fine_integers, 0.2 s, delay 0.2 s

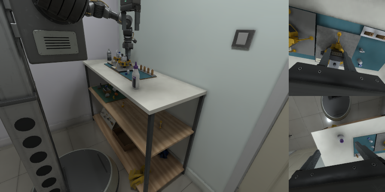R 380 -75 1160, 0 0 -100, 0 100 0, 110. L 623 365 933, -1 0 -100, -6 -100 0, 37. Camera -13 -721 1146, 55 71 -43, 80 -60 4
37985,-7465,116047,-11,-31413,0,11000,62306,36525,93261,-31386,998,215,3733

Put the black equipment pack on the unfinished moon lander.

37987,-7464,116049,-17,-31414,2,11000,62337,36526,92303,-31384,1003,213,3388
